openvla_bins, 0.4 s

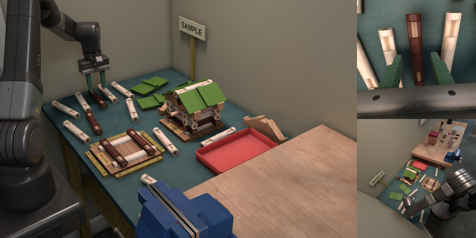R -324 -127 1493, 1 85 52, -84 29 -46, 43. Base. Camera 743, -1 -85 -52

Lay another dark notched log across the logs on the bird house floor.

127 133 135 128 129 128 99 128 128 128
